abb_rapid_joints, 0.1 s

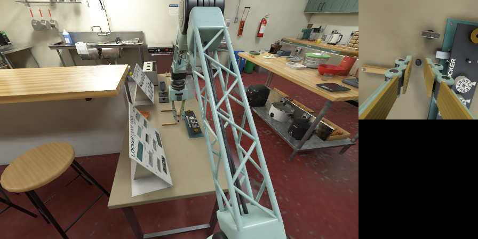R joints 20 46 89 0 45 3, 839 -295 44, 0 0 -100, -38 -92 0, 26. Torso joints 34. Base. Head -31 36. Camera 55 165 680, 69 -41 -59, -51 -86 0
MoveAbsJ [20.0,45.7,89.4,-0.1,44.8,2.6], vmax, fine, tool0;
g_MoveTo 26.0;
Set_torso [34.4];
Set_base [0.0,0.0,0.0];
Set_head [-30.8,36.0];

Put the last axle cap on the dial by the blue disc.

MoveAbsJ [20.0,46.0,89.5,0.0,44.4,2.5], vmax, fine, tool0;
